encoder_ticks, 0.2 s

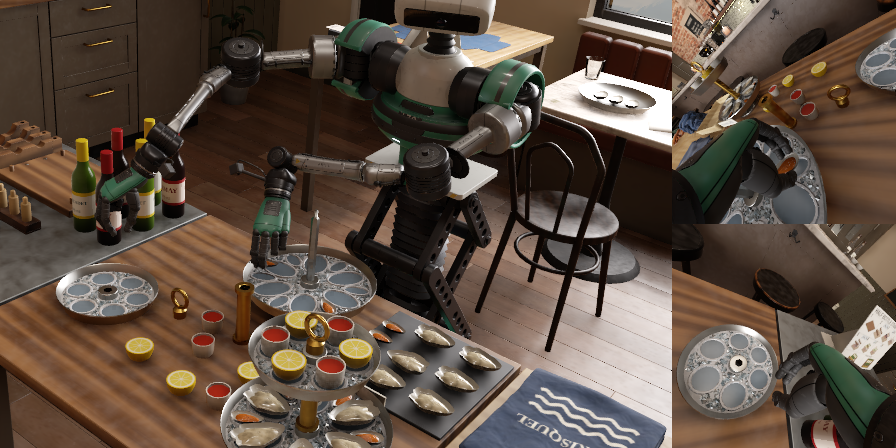R joints 91 44 -107 63 -117 52 -116, 658 -371 137, -1 0 -100, 87 -50 -1, 16, tips 15 31 124, 24 62 125, 7 62 125, -10 40 66, -21 39 60. L joints 75 -4 -95 73 36 -96 110, 494 -98 107, 4 4 -100, -87 -50 -6, 22, tips 14 -26 124, 24 -64 125, 7 -63 125, -10 -41 61, -22 -40 55. Torso joints 323. Base. Camera 1738 945 1061, -73 -50 -46, -60 79 9
3080,2546,832,2764,716,2641,733,16,15,31,124,24,62,125,7,62,125,-10,40,66,-21,39,60,2896,1997,971,2875,2453,956,3295,22,14,-26,124,24,-64,125,7,-63,125,-10,-41,61,-22,-40,55,323,0,0,2048

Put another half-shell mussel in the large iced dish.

3080,2547,832,2765,715,2641,733,16,15,31,124,24,62,125,7,62,125,-10,40,66,-21,39,59,2891,1998,969,2873,2449,961,3297,7,14,-32,123,24,-62,124,7,-59,124,-10,-41,61,-22,-40,55,323,0,0,2048
